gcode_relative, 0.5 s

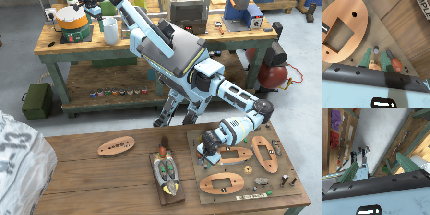R 308 -392 444, 0 0 -100, 0 -100 0, 110. L 346 517 54, -1 0 -100, -4 -100 0, 29. Base. Camera 965 854 1221, -46 -49 -74, -72 69 -1

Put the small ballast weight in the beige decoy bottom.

T2 G91 G1 X0.2 Y-0.1 Z-17.5
